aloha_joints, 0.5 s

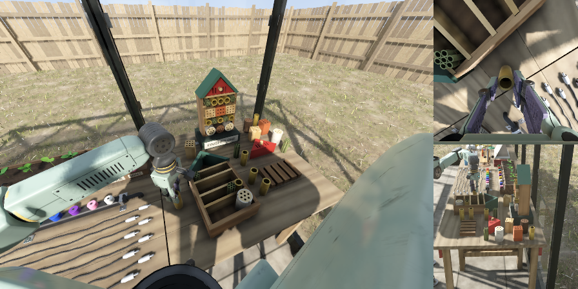R joints -51 98 75 135 74 95 55, 538 -97 93, 0 0 -100, -63 77 0, 31. Torso joints 583. Base. Camera 224 -50 561, 61 -45 -65, -59 -80 0
[-0.898, 1.716, 1.314, 2.355, 1.290, 1.650, 0.967, 0.25, 0.583, 0.000, 0.000, 0.000]

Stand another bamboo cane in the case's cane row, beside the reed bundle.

[-0.898, 1.715, 1.314, 2.356, 1.291, 1.650, 0.967, 0.21, 0.582, 0.000, 0.000, 0.000]
